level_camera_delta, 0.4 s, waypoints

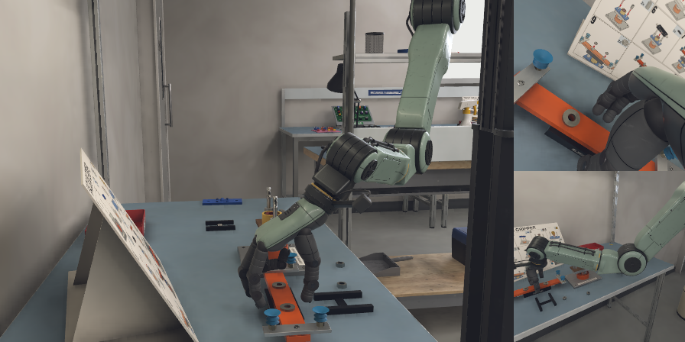R 41 354 823, 0 100 0, -99 0 -11, 62, tips 20 16 149, 31 97 150, 8 97 150, -13 48 80. Base. Camera 389, 0 17 99, 100 1 0

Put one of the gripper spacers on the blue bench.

R499439542500500500472t500513500i500487500m500486500r500500500
